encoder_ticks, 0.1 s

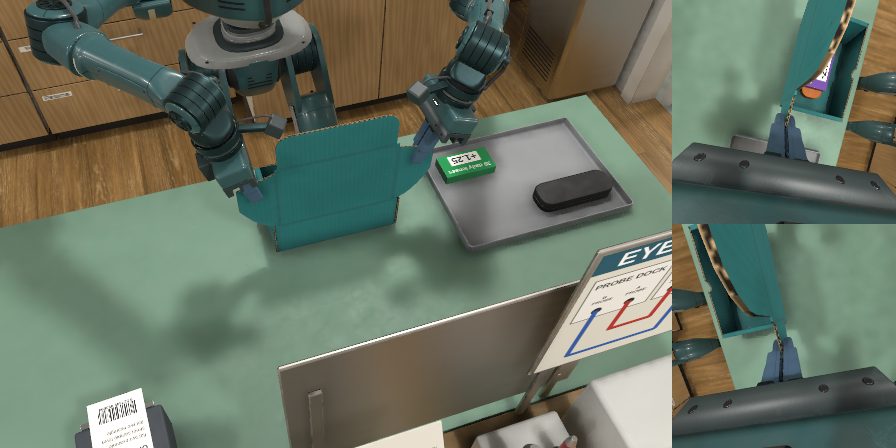R joints 107 28 -101 65 -62 84 -52, 573 -140 176, -1 27 -96, 100 -4 -2, 2. L joints 89 27 -67 62 97 -97 -53, 582 136 178, -1 -38 -93, -100 0 1, 2. Torso joints 350. Base. Camera 1222 -232 926, -58 20 -79, 33 94 0
3263,2368,899,2790,1338,3009,1458,2,3057,2355,1285,2756,3153,949,1450,2,350,0,0,2048

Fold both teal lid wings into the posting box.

3273,2382,890,2828,1332,2989,1547,0,3050,2378,1288,2809,3141,972,1544,0,350,0,0,2048
